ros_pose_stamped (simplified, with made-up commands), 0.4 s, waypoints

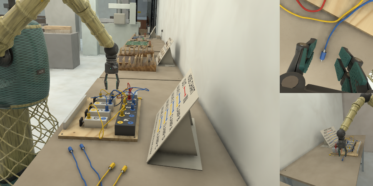R 550 215 65, 3 -5 -100, -88 -47 0, 54. Base. Camera 1201 -1001 501, -33 88 -33, 93 36 3
pose: {position: {x: 0.5501, y: 0.2155, z: 0.0645}, orientation: {x: 0.857, y: -0.514, z: 0.027, w: 0.016}}
gripper: {position: 0.0539}
base: {forward: 0.0000, left: 0.0000, turn_left: 0.000}

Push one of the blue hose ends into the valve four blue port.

pose: {position: {x: 0.5517, y: 0.2155, z: 0.0482}, orientation: {x: 0.857, y: -0.514, z: 0.027, w: 0.016}}
gripper: {position: 0.0314}
base: {forward: -0.0001, left: 0.0000, turn_left: 0.000}
